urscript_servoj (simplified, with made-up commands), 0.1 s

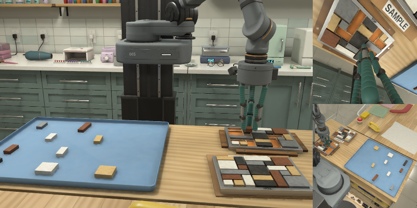R joints -84 45 51 101 -10 33 -51, 385 393 51, 1 -1 -100, 99 -14 1, 24. Torso joints 863. Base. Camera 1324 216 406, -95 -12 -30, -12 99 0
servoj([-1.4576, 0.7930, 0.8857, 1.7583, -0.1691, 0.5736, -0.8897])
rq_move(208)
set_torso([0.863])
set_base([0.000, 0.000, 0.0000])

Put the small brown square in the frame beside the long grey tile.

servoj([-1.4575, 0.7959, 0.9001, 1.7596, -0.1591, 0.5532, -0.8910])
rq_move(255)
set_base([0.000, 0.000, 0.0001])
